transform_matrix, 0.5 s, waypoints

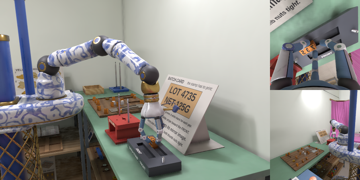R 442 -514 65, 2 -13 -99, -85 -52 6, 32, tips 0 -25 146, 21 12 147, -21 12 147. Base. Camera 110 -1297 422, 31 93 -18, 95 -32 -3
matrix: 0.526 -0.850 0.015 0.442 -0.842 -0.524 -0.131 -0.514 0.119 0.056 -0.991 0.065; gripper: 0.032; thumb: 0.000 -0.025 0.146; index: 0.021 0.012 0.147; middle: -0.021 0.012 0.147
base: 0.000 0.000 0.000

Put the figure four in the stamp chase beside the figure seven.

matrix: 0.681 -0.732 0.011 0.465 -0.725 -0.677 -0.128 -0.447 0.101 0.079 -0.992 0.140; gripper: 0.035; index: 0.022 0.013 0.146; middle: -0.021 0.012 0.146
